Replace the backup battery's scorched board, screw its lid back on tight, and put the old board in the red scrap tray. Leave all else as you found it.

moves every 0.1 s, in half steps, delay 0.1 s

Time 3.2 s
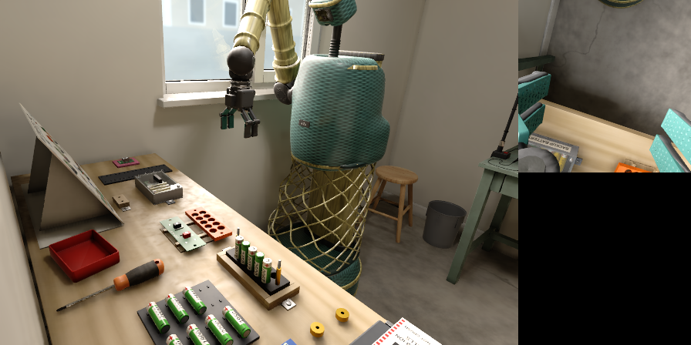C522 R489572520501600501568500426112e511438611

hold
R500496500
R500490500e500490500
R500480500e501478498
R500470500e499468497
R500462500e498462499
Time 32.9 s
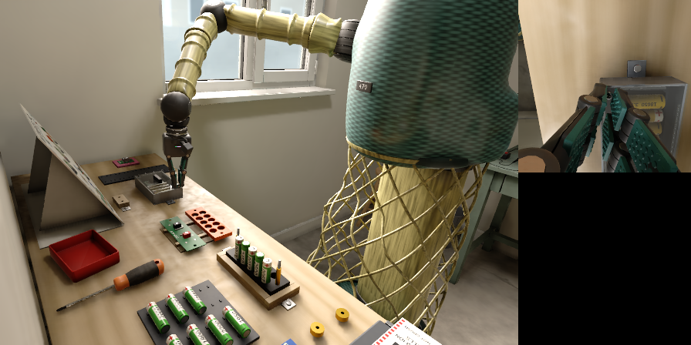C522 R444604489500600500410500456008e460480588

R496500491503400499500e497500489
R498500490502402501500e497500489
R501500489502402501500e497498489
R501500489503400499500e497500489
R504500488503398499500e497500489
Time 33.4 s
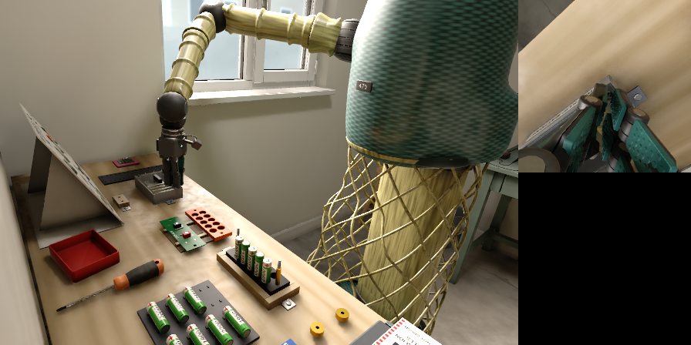C522 R442604486499600500482500402007e459479585

R507500490503396499500e498498492
R509500491503396499500e498498492
R511500492503398499500e498498487
R513500493503398499500e498498495
R514500496503398499500e499498497
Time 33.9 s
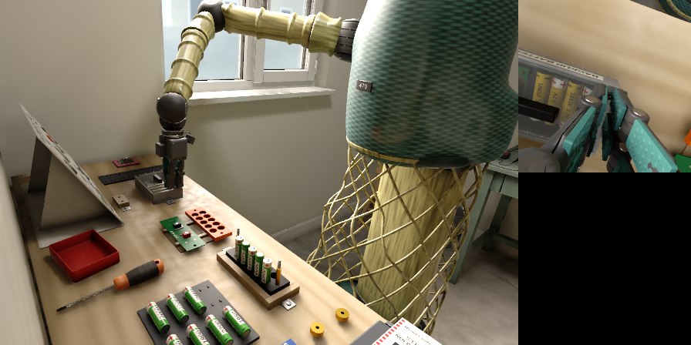C522 R443604482499600500572501430007e458479582

R514500499503398499500e499496497
R515500501503398499500e499496493
R514500503504398500500e500496500
R515500506504396500500e501498503
R513500509503398499500e502492501
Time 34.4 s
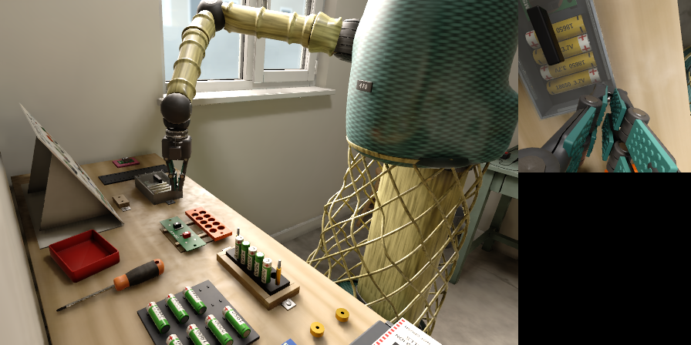C522 R446604482499600500598501520007e458479581

R510500510503398499500e502494501
R510500512504398500500e502496505
R507500513504400500500e502496505
R504500514503402499500e502496508
R501500514503402499500e503494511
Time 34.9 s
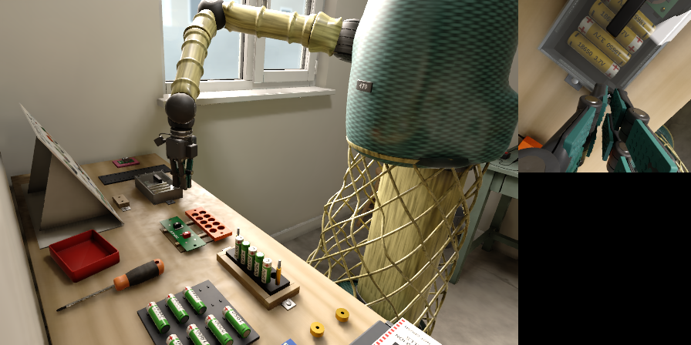C522 R449604484500600500538500592007e459477582

R500500513502402501500e503494511
R497500514504402502500e502498508
R495500513504402502500e502496508
R494500511502402501500e503494504
R491500509502402501500e502494501
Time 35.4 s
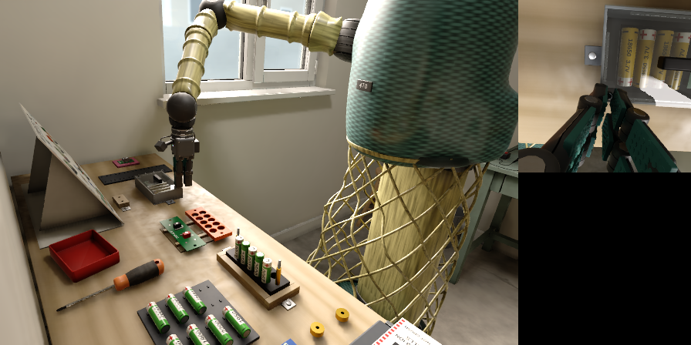C522 R449604487500600500448500585007e460477585

R490500506504402502500e501496503
R491500504504420502500e499498497
R496500503502460501500
R500500500502490501500
hold
